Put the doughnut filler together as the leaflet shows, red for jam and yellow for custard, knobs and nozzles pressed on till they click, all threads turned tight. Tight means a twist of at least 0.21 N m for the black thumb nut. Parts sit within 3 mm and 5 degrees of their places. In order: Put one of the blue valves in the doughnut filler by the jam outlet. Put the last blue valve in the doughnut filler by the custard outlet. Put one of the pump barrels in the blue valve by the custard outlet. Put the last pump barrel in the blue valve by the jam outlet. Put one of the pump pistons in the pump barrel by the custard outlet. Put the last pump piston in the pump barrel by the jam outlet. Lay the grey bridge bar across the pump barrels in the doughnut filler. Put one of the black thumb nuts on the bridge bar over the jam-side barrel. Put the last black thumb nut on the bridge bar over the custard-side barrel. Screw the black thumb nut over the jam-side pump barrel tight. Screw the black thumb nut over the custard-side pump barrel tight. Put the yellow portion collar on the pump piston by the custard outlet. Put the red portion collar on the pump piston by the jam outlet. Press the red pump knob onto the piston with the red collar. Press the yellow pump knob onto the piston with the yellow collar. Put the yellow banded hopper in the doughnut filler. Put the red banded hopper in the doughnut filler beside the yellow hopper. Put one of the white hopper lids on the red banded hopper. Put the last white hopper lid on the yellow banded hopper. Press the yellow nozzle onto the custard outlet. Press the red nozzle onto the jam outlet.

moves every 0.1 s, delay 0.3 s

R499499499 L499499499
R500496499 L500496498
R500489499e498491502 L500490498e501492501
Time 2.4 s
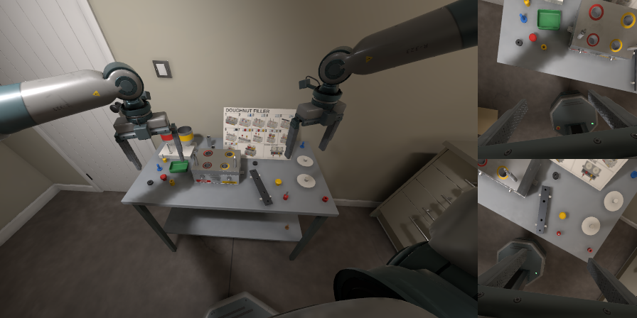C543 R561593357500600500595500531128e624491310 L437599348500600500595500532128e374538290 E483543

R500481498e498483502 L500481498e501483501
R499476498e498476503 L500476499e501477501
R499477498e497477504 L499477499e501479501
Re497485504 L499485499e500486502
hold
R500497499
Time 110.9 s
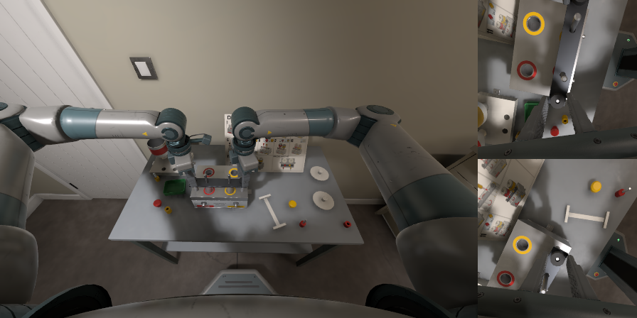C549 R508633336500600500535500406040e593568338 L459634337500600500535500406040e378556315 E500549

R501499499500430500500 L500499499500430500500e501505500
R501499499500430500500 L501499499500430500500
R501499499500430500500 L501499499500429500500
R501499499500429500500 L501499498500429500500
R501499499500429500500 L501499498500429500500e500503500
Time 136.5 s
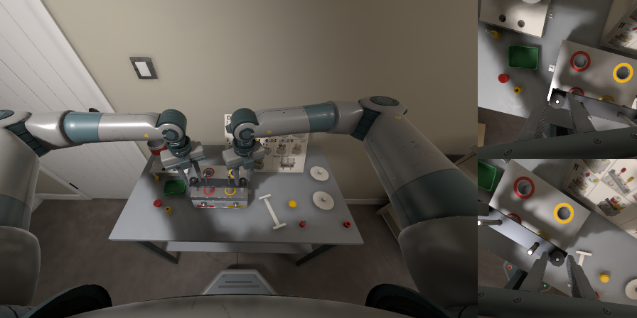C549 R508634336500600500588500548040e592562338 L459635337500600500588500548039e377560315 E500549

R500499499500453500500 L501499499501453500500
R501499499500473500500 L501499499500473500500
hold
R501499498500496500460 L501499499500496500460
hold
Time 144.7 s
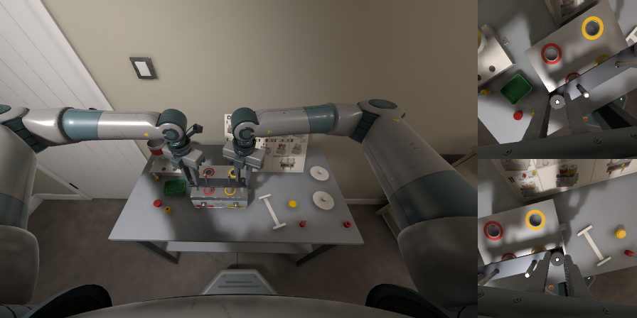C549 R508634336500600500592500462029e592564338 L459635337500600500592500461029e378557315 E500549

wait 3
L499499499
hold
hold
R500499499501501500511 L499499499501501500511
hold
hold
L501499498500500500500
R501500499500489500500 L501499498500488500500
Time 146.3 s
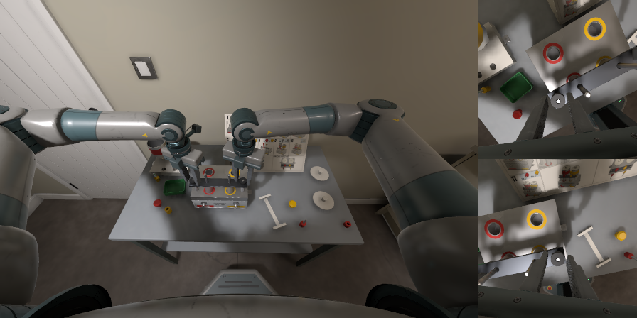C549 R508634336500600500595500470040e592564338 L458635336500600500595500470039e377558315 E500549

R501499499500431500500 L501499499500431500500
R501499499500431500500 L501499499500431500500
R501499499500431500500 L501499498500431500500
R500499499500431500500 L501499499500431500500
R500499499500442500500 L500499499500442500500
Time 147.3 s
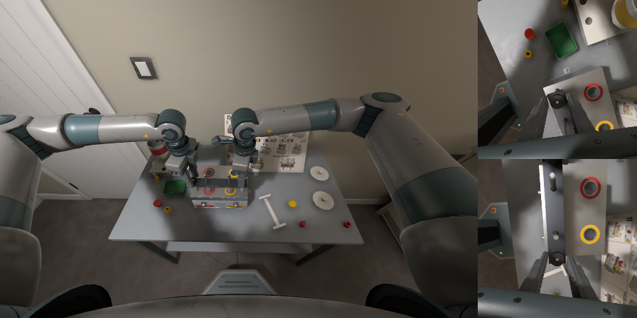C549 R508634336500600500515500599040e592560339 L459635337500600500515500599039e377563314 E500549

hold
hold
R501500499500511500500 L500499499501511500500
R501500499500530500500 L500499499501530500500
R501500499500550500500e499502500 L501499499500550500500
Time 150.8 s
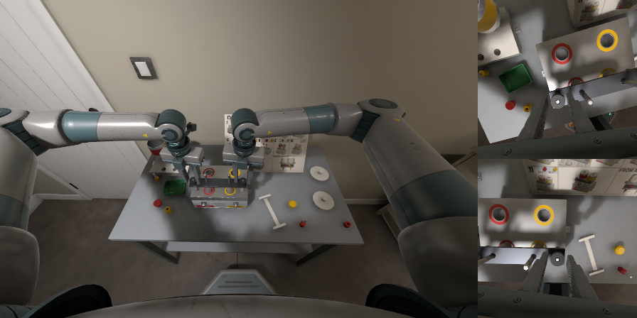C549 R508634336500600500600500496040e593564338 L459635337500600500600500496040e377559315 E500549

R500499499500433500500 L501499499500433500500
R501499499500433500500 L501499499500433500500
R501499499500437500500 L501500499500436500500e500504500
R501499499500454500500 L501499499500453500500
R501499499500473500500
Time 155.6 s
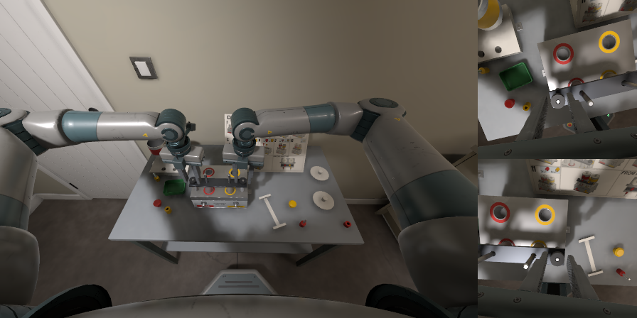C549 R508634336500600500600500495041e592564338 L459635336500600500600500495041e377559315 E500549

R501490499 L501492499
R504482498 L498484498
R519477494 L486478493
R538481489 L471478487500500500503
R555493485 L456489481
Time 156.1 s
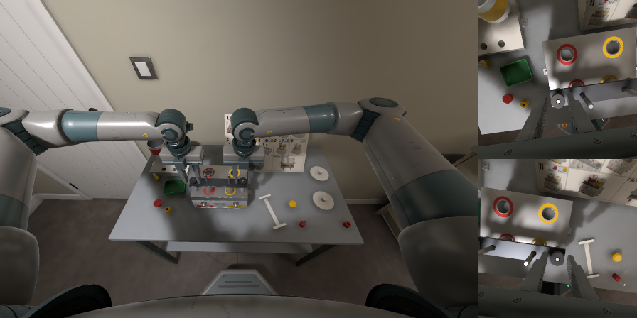C549 R508633336500600500600500500041e592563338 L459635336500600500600500500041e377559315 E500549

R565505483 L448504477
R569516482 L445521476e458508452
R570522482500500500503 L447533477500500501500
R569526482e565511458 L453543480
R569527482 L459550482500500501503
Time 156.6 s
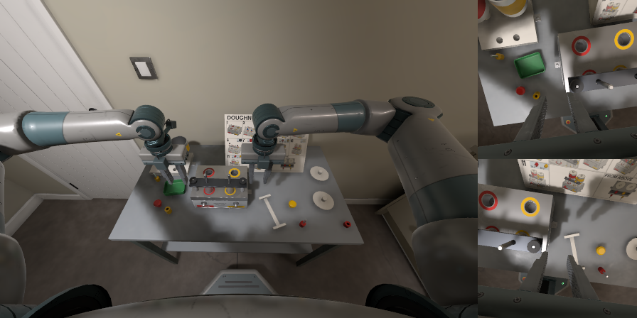C549 R525629333500600500600500500041e607560334 L445630331501600500600499500044e367556305 E500549

R568528482 L468556486
R569529481 L476557489
R568529482 L486549493
R569529482500500499503 L492537496
R568528482 L497521497
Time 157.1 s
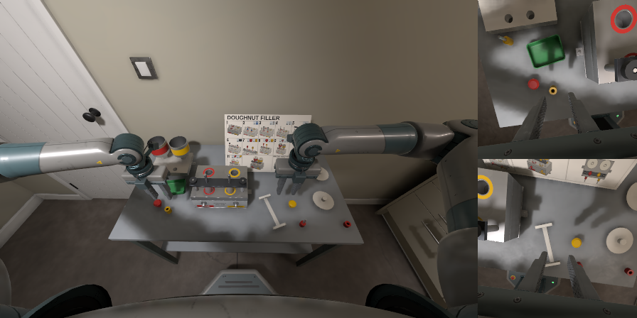C549 R552640327499600500600501500044e634565318 L428649324500600500600500500047e354562288 E500549

R569528481e544497435
R568527481500500500500 L500503499
R568526482
R569525482
R569524482
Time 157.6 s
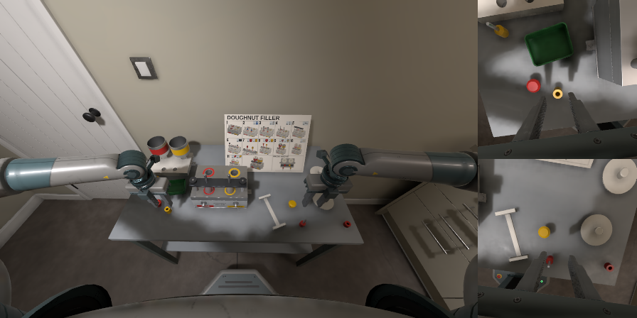C549 R579651320500600500600500500047e655567293 L425661323500600500600500500047e353569285 E500549

R569520482
R567517482
R556511485
R542507488
R525502493
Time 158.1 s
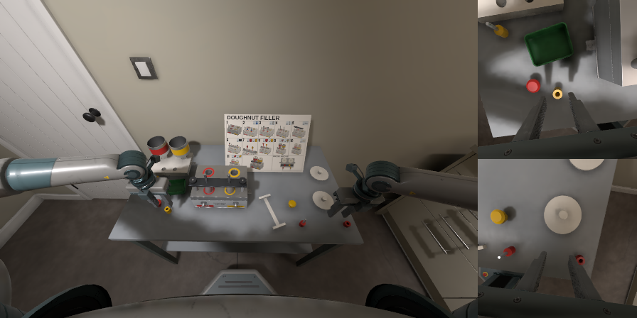C549 R606661314499600500600501500047e667564267 L425661323500600500600500500047e353569285 E500549

hold
hold
hold
L500499499
hold
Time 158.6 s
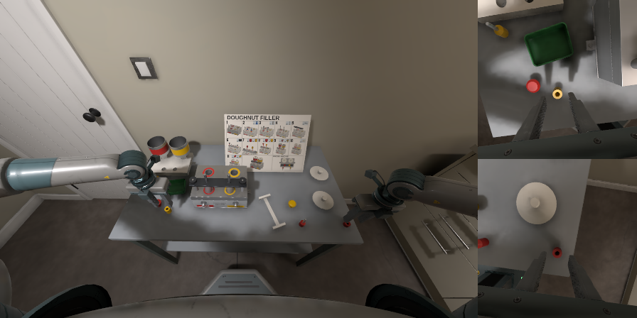C549 R619664311499600500600501500047e671560253 L425661323500600500600500500047e353569285 E500549

hold
hold
R499499500
R498499500
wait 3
L499505499
L499512499
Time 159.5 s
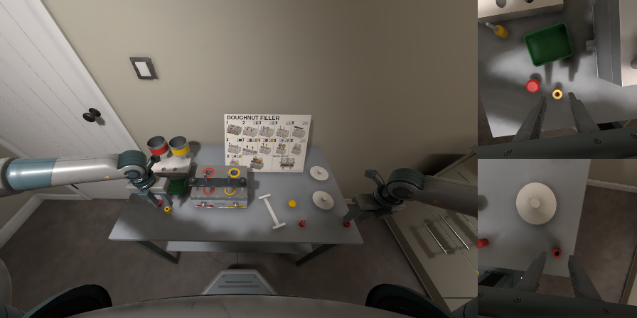C549 R619664311500600500600500500047e671561253 L425661323500600500600500500047e353569285 E500549

L499523499e503508503
L499530499e504511504
L499533499
R500500499 L500530498
L500522499
L500514499
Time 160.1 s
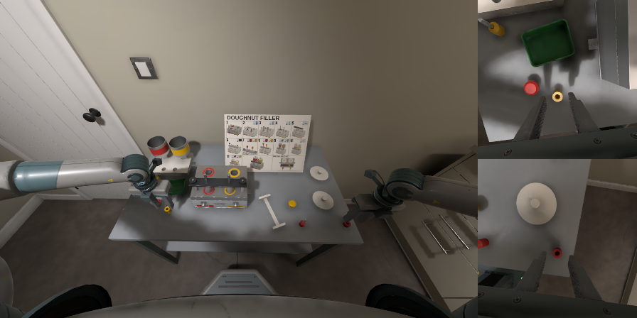C549 R619664311500600500600500500047e671561254 L425667323500600500600500500047e354571286 E500549

L500507499
hold
hold
hold
L499500499501500499460
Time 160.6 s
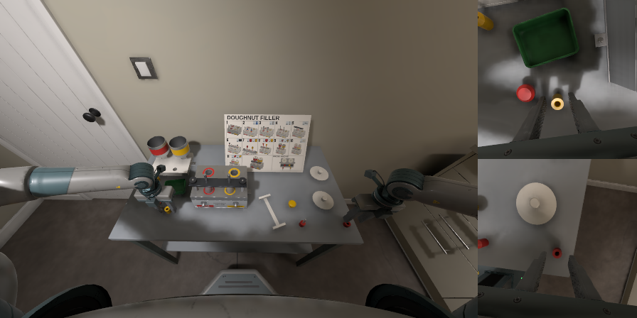C549 R619664311500600500600500500047e671561253 L425675323500600500600500500047e355575287 E500549

L499500499501500499460
L499499499500500500471
L500499500500500500500
L500499500
hold
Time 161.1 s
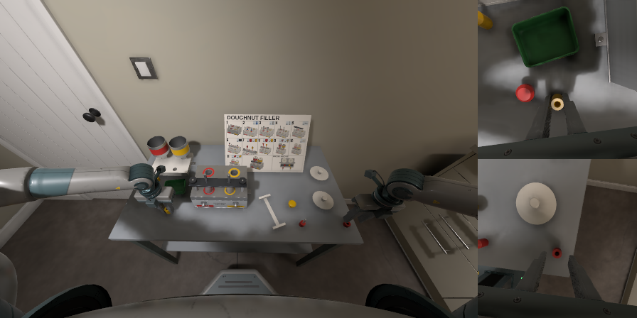C549 R619664311500600500600500500047e671561253 L425676323500600500600500500023e355575286 E500549

hold
L499495499
L501491499
L509486499
L517484499
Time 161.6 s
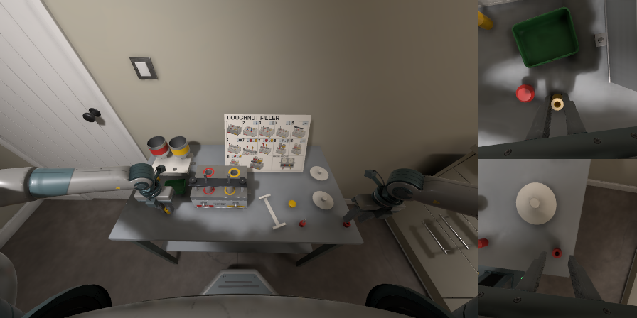C549 R619664311500600500600500500047e671561253 L425676323500600500600500500023e355575287 E500549

L520487499
L518492499
L512497499
hold
hold
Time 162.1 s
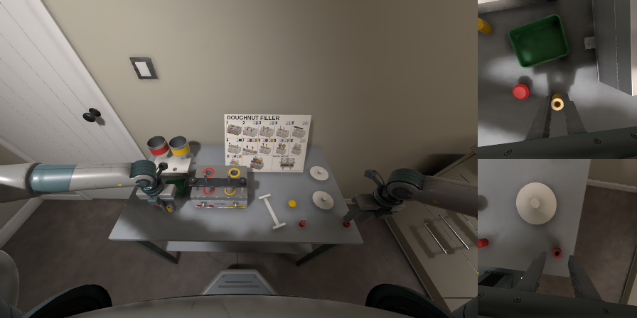C549 R619664311500600500600500500047e671561254 L429671323500600500600500500023e356575289 E500549

hold
hold
R499506499 L500503500
R499514498 L500507500
R499524498 L500511499
R499528498 L500512499
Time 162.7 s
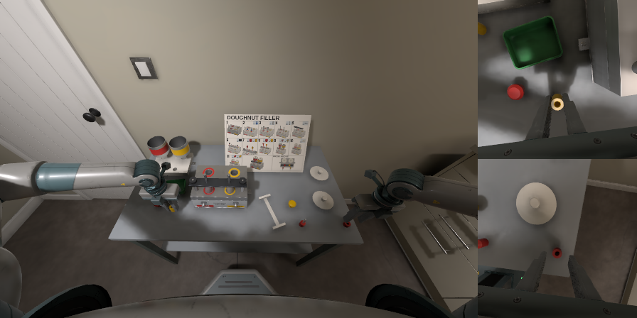C549 R619664311500600500600500500047e671561254 L432671323500600500600500500023e358575291 E500549

R499525498 L500511499
R500518499 L500508499
hold
hold
L499500499
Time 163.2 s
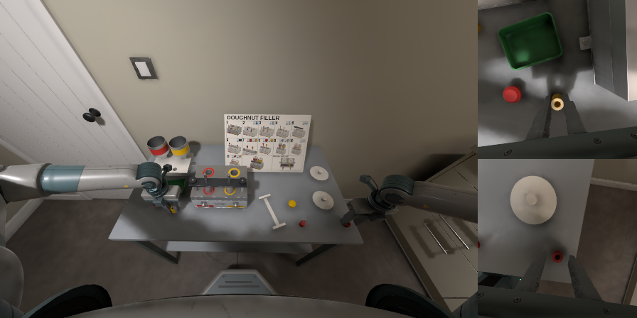C549 R619672311500600500600500500047e670563256 L432675323500600500600500500023e359577291 E500549

hold
R500499499500500500460
R500499499500500500460
R500499499500500500460
R499499499500500500477
hold
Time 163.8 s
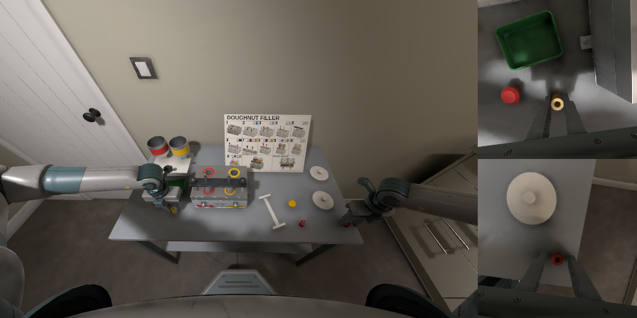C549 R619675311500600500600500500047e670564257 L432676323500600500600500500023e359578291 E500549

hold
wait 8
L500500499500500500511
hold
hold
hold
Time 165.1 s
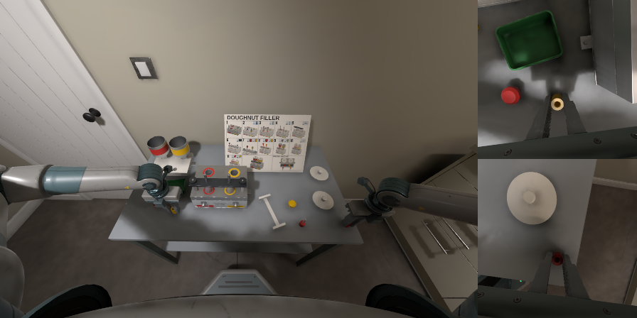C549 R619675311500600500600500500023e670564257 L432676323500600500600500500024e359578291 E500549

L499496499
L499489499
L499478499500500500510
L500465499e495481500
L500461500500500500504e494478500
L500464499
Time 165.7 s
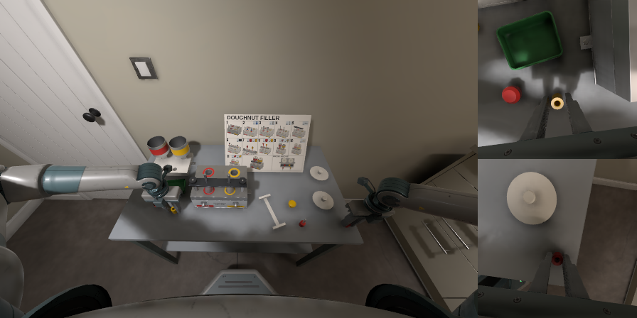C549 R619675311500600500600500500023e670564257 L432674323500600500600500500034e359578291 E500549

L499475499
hold
L499494499
hold
hold
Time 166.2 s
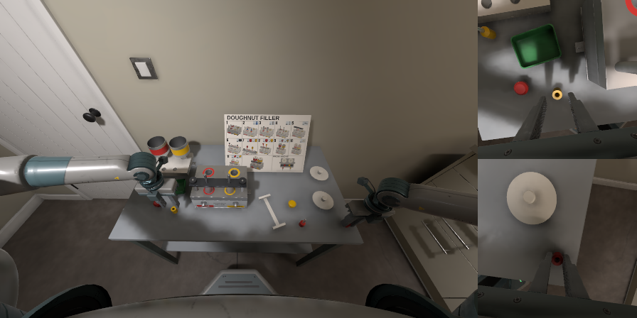C549 R619675311500600500600500500023e670564258 L432662323500600500600500500046e357571291 E500549

L500499499
L500500499
L500505499
L500512499
L500522499
L500530499
L500533499
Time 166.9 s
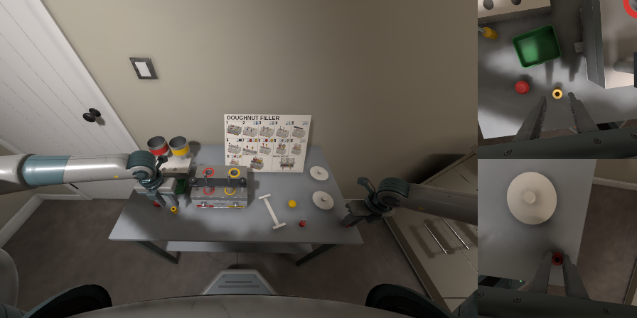C549 R619675311500600500600500500023e670564258 L432661323500600500600500500046e357570291 E500549

L500530499
L499522499
L499514499
L499507499
hold
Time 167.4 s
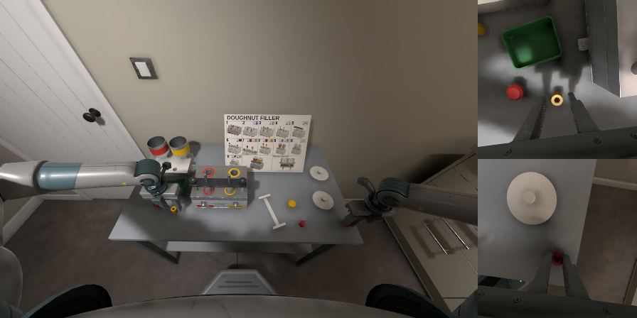C549 R619675311500600500600500500023e670564257 L432672323500600500600500500046e358576292 E500549

hold
L500500499
L500500499500500500460
L500500499500500500460
L499499499500500500466
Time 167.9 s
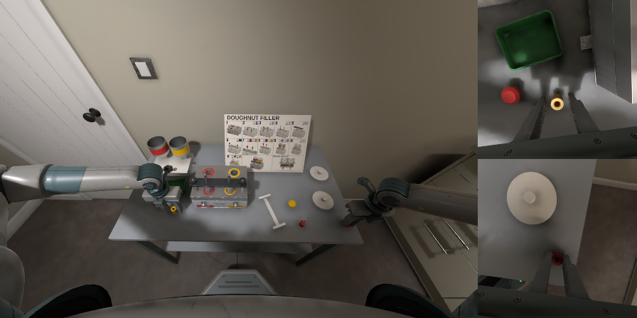C549 R619675311500600500600500500023e670564258 L432676323500600500600500500046e359578292 E500549

hold
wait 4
L500495499
L500490499
L500485499
L500484499
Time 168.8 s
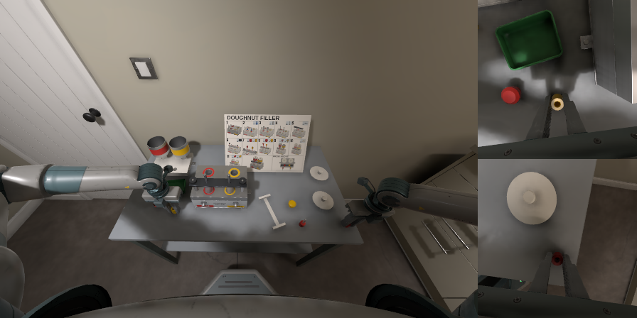C549 R619675311500600500600500500023e670564258 L432676323500600500600500500023e359578292 E500549

L500488499
hold
hold
hold
hold
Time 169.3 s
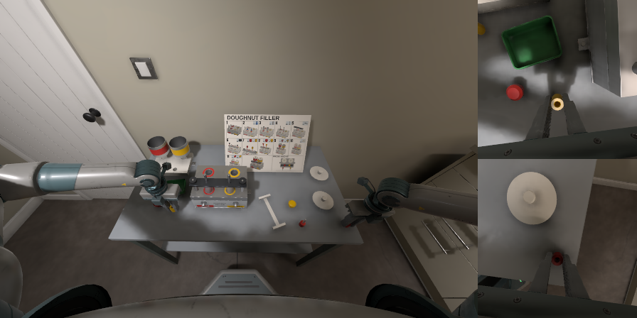C549 R619675311500600500600500500023e670564258 L432671323500600500600500500023e358576291 E500549

L499503499
L499507499
L499511499
L500512499
L500511499
L500508499
hold
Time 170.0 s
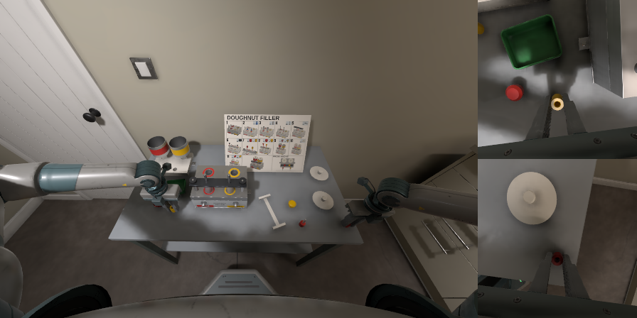C549 R619675311500600500600500500023e670564258 L432673323500600500600500500023e358576291 E500549

hold
hold
hold
L499500499500500500511
hold
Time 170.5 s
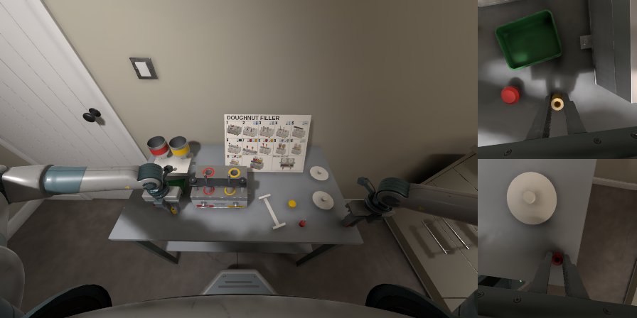C549 R619675311500600500600500500023e670564258 L432676323500600500600500500023e359578291 E500549

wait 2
L500496499e500496502
L500490499e499492502
L500478500501500500510
L499465500
L499461499
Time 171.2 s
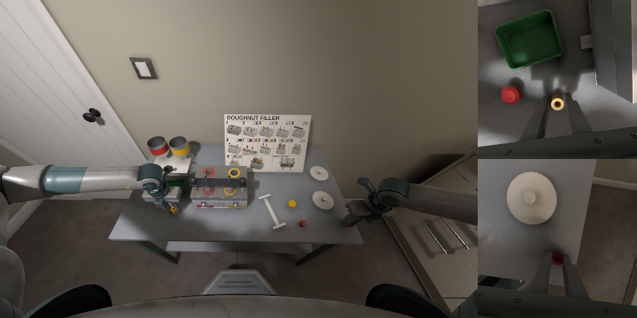C549 R619675311500600500600500500023e670564258 L432676323500600500600500500034e359578291 E500549

L500464499
L500475499
L500486499
L499494499499499500503
hold
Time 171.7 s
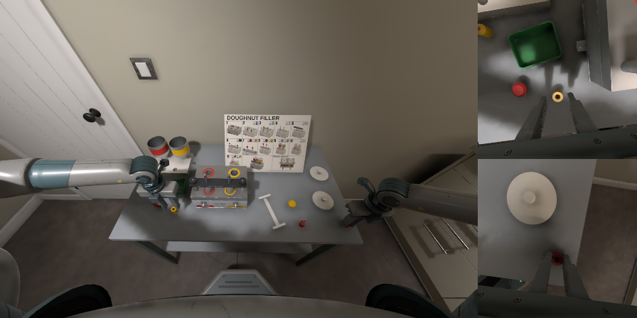C549 R619675311500600500600500500023e670564258 L432665323500600501600500500044e357572291 E500549

hold
hold
hold
hold
L500505499
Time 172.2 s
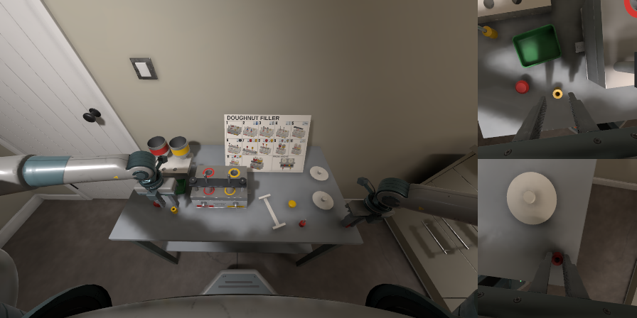C549 R619675311500600500600500500023e670564258 L432661323500600500600500501047e357571291 E500549

L500512499
L500523499
L500531499501501500500
L500533499
L500530499
L500522499
L500514499
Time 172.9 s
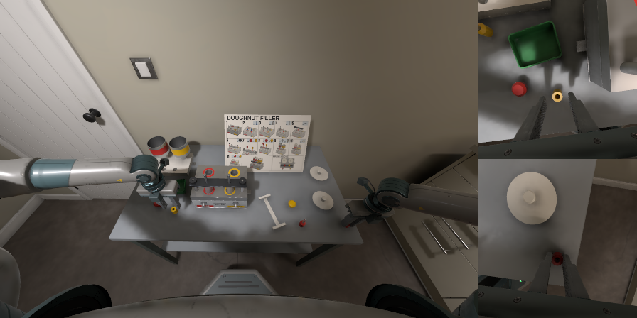C549 R619675311500600500600500500023e670564258 L432667323500600500600500501047e358574291 E500549

hold
L499503499
hold
hold
hold
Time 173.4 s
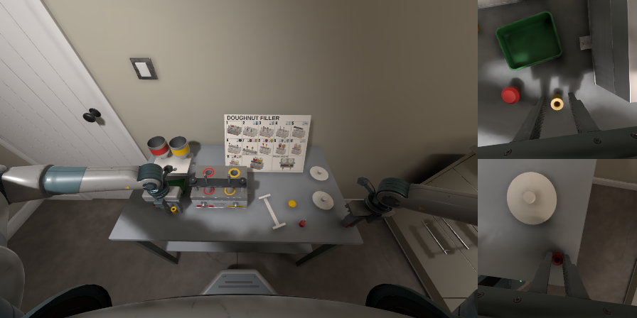C549 R619675311500600500600500500023e670564258 L432676323500600501600500500047e359578291 E500549

L500499499500500500460
L500499499500500500460
L500499499500500500462
hold
hold
